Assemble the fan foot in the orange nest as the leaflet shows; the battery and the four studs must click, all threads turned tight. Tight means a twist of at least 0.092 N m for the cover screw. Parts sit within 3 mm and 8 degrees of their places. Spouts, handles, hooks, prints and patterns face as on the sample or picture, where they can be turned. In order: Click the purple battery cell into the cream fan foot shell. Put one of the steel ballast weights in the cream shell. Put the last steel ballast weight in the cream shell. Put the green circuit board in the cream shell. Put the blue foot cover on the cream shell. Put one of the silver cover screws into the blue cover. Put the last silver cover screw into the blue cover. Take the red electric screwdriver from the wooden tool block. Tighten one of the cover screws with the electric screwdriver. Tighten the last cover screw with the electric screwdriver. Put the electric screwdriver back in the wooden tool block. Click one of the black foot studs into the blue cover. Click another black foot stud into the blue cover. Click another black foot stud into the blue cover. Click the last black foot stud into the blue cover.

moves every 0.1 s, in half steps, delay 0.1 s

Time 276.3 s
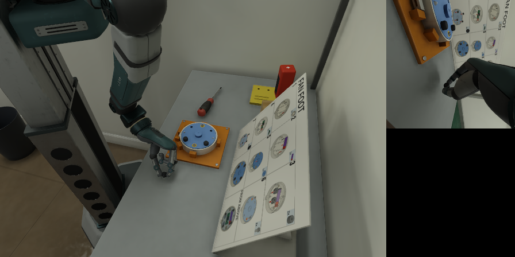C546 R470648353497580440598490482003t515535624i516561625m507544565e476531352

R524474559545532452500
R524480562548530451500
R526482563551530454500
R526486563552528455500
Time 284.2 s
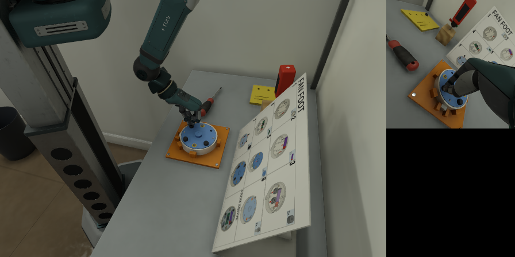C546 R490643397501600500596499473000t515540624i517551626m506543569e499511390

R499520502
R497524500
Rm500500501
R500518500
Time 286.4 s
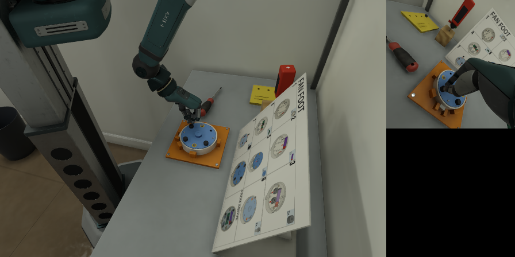C546 R490640397500600500596500473000t515538625i516557627m506543570e499509391

Rt501457500i500546498m500500504
Rt501467497i500531496
Rt501479496i501514497
Rt500488497i500508497m500500501
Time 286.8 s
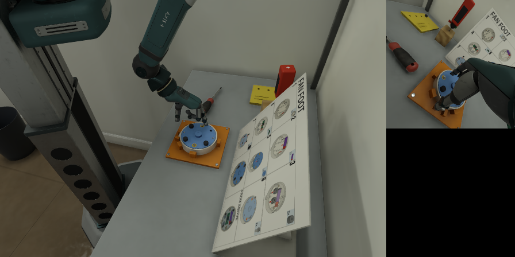C546 R490640397500600500596500473064t515494625i515601625m506543574e499509391

Rt500494498i500504498
hold
hold
hold
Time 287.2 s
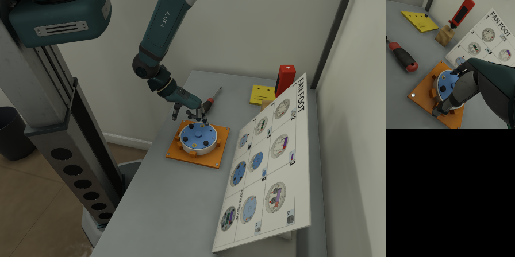C546 R490640397500600500596500473069t515488623i515601625m506543574e499509391

R504484501500498500500t500506501i500498500
R512470505500496500500t500516501i500489500
R536468519500490500500t500517497
R566476533500484500500t500515493
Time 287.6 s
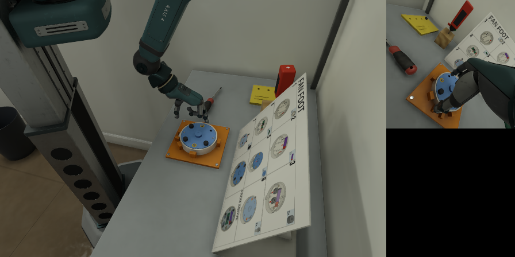C546 R492637398500600500597500475055t515498624i515593627m506543574e499505391

R594482546500478500500t501514484i500492488
R606488554500478500500t501510486i501489482
R612492559500478500500t501511490i501490484
R614494560500480500500t500511496i501491492
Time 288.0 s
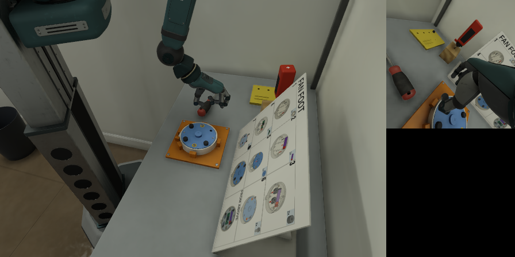C546 R511634407500600500599500489031t516515609i516579612m506543574e499495403

R614498560500482500500t501510498i501490498
R612504559500484500500t501509499i501489499
R611508557500486500500t500502499i500496498m500500499
R612512559501488498500t500497500i501496500m500501500
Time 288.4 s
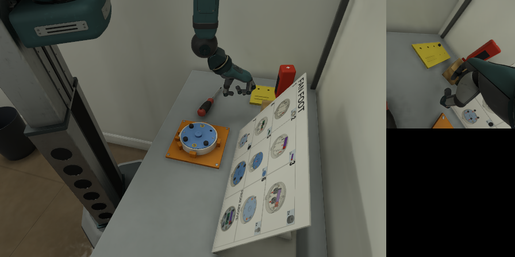C546 R537634420499600500600501504013t517527606i517568607m506543574e499494415

R611518557501490498500t500499500i501496499
R611522557500490500500t500506497i502488496m500500498
R609526556500490500500t500503500i500499500m500499500
R609530556500490497500t500504499i500498500
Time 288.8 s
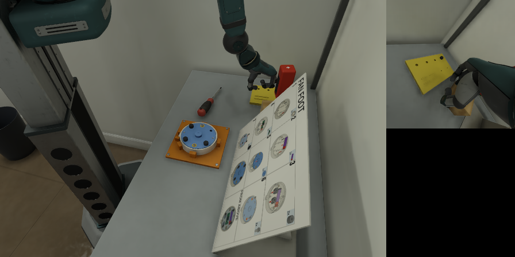C546 R560638432499600500599501511008t517529605i519560605m506543573e501503422

R606534556500492497500t500500502i499505503m500500501
R605534552501494498500
R593534548501494498500
R578532538
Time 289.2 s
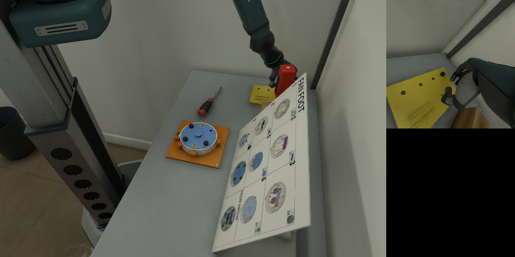C546 R581645443499600500599501516010t517529607i518565608m506543574e501522427

R554528526500496497500
R531522515
R515512507
hold
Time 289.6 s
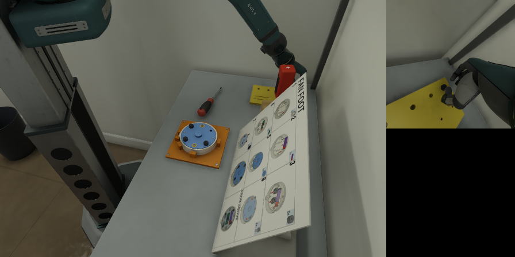C546 R589650447500600499598501518010t517529607i518565608m506543574e500535428

hold
R498502499
hold
hold
hold
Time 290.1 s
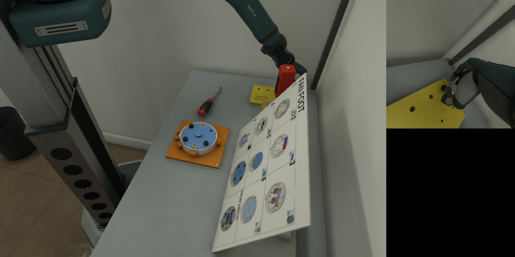C546 R589650447500600500598500518010t517529607i518565608m506543574e500535428

R500500497
hold
hold
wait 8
R499512502
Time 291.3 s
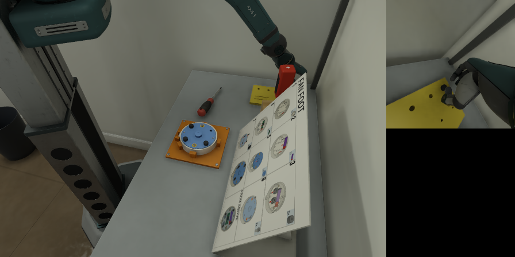C546 R589650447500600500598500518010t517529607i518565608m506543574e500535427

R499524502
R499530502502502501500
R500526500
R500516500
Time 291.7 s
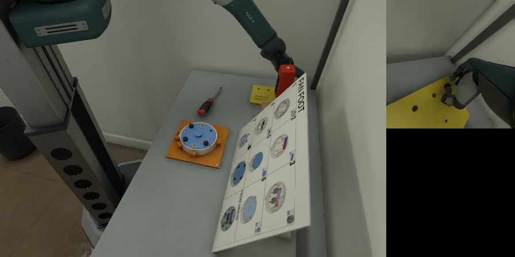C546 R589655447499600500599500517010t517529607i518565608m506543574e498542427

R500506500
hold
Rt501505500i501495500
hold
Ri500495500
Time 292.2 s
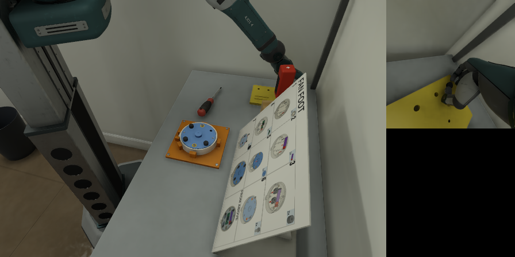C546 R589656447500600500599500517009t517530607i518564608m506543574e497543427

Rt500502500i500495500
Rt500498499i500499499
Rt500500498i501497498m500500499
Rt500501498m500500497
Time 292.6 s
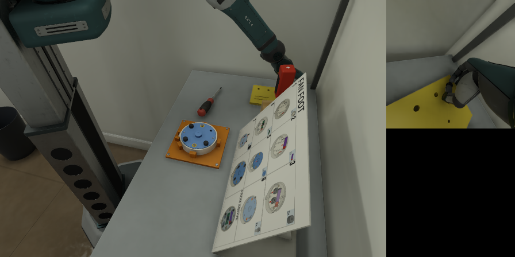C546 R589656447500600500599500517004t518532607i518559608m506543574e498543427

Rt500503499i500497499
Rt500504499i500496499m500500497
Rt500502499i500497499m500500497
Rm500500497
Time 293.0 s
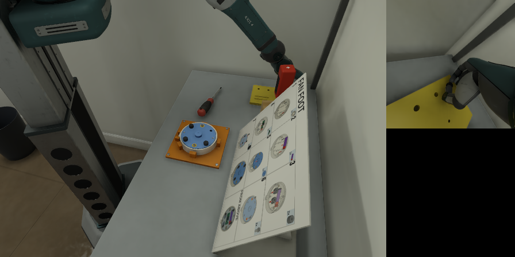C546 R589656447500600500599500517004t518533606i518559608m506543570e498543427

R500498500m500500497
R497482497
R488466495
R460456485
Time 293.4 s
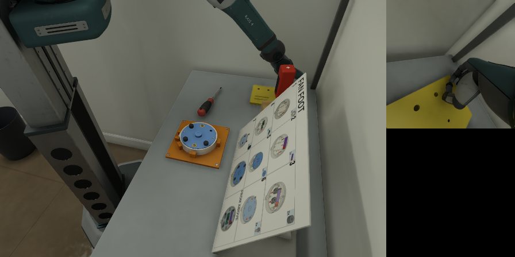C546 R589653447500600500599500517004t518533606i518559608m506543567e499537427

R428454474500502500500
R398456463500504500500t500503499i501496498m500501499
R382460457499504502500m500501498
R376464452500506503500t500504498i501495497m500501497
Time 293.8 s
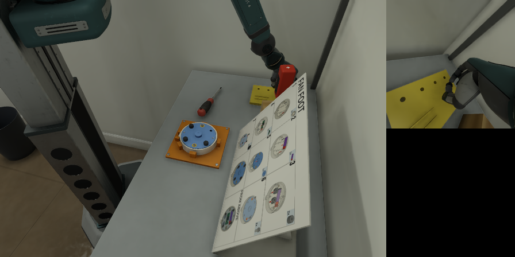C546 R573644441501600500599499515004t518533606i518559608m506544567e501513426

R377468448500506503500t500505497
R379476442500508503500i501494497m500500498
R383482435499512502500t500506497
R387490423500516503500
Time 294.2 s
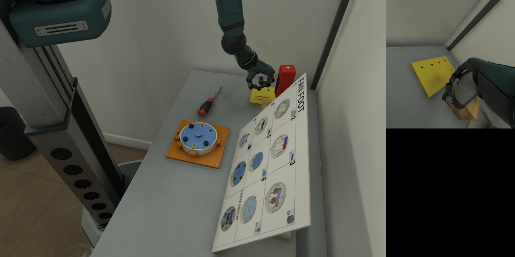C546 R548638430500600500599500510004t518533607i518559608m506545564e500499421

R391496415499518502500
R399504409499522502500m500501499
R404510403499524502500
R410514402499528502500
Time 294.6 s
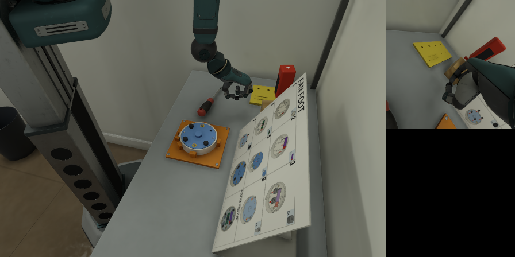C546 R526637413500600500600500496004t517533607i518559608m506545563e500497408

R417518406500528500500
R431520420500526500500
R445522434499522502500
R464524455499514502500
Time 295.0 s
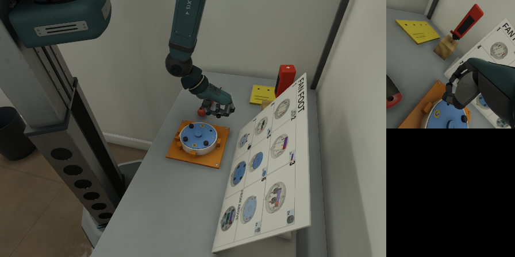C546 R511641396500600501597500478004t517533607i518559608m506545562e499503393

R478526474499508502500t501504498i501495498
R490518487t500502499i500497499m500499501
Rm500499502
hold
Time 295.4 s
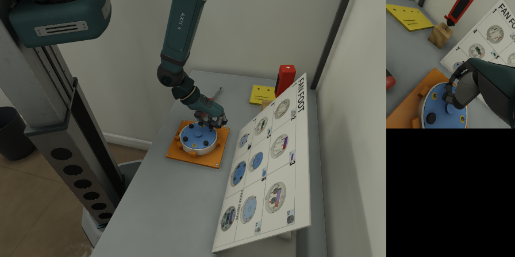C546 R507645391500600500596500473004t518533607i518559608m506545563e499507390

Rm500500502
hold
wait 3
R500506500
R500512503
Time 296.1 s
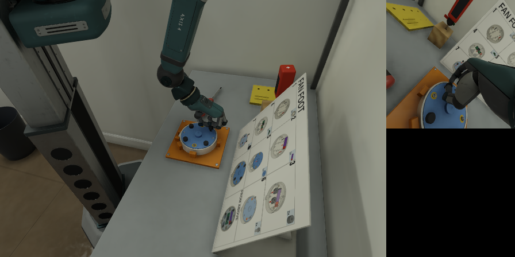C546 R507645391500600500596500473004t517533607i518559608m506545565e498507390

R500514503
R499510502
R500506500
hold
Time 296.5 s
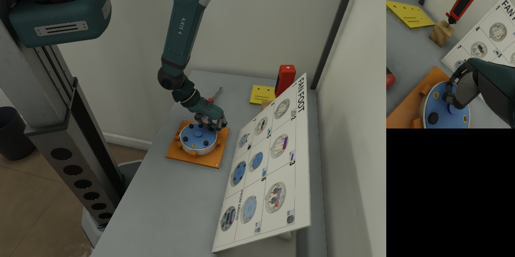C546 R507648391500600500596500473004t517533607i518559608m506545565e499509390

R500500500
hold
Rt500501499i500498499m500500501
Ri500499500m500500501
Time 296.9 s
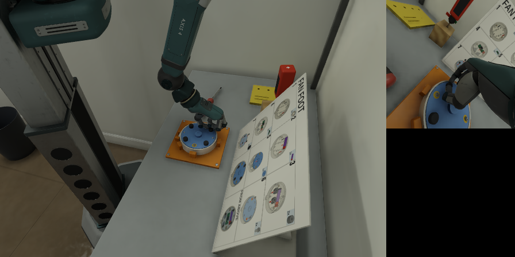C546 R507648391500600500596500473004t517533607i518559608m506545565e499509390

Rt500499500i500501500m500500499
Rt500498500i500502500m500500499
hold
Ri500502500m500500502
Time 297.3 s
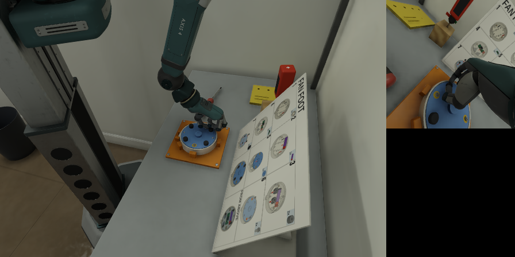C546 R507648391500600500596500473006t517532606i518561608m506545565e499509390

Rt500501500m500499505
Rt500501500m500500506
R500496500m500500506
R500492500m500500504
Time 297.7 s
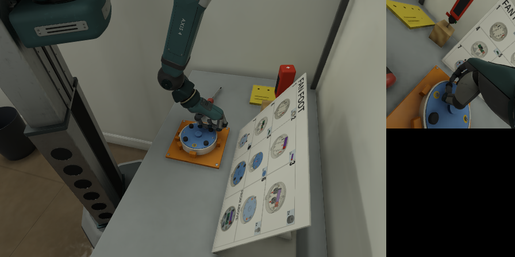C546 R507648391500600500596500473006t517532607i518562608m506544570e499509390

R500490500t500505500i500494500m500499503
R500492497
R498494493500502500500i501494500
Ri501494499
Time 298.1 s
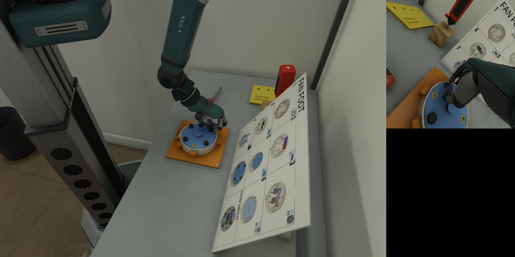C546 R507646391500600500596500473000t517536607i518557609m507543574e499507389

Rt500501500i501494499
R500504500t500501500
R500506500t500499499i500498499
R500510500t501504497i501495497m500500498
